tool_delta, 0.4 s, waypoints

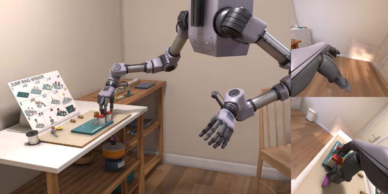R -221 540 1902, -7 98 -17, -36 -18 -92, 76, tips 15 1 124, 25 92 126, 5 92 125, -11 40 66, -27 38 59. L 212 454 1223, -71 69 -17, -7 18 98, 96, tips 15 12 123, 26 -105 124, 5 -106 125, -16 -106 122, -40 -102 103. Base. Camera 619, 0 24 97, 100 2 0

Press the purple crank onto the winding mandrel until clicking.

R500499503500500500497t500503500i500498500m500497500r500500500l500500499 L500500500500500500500 B500500500
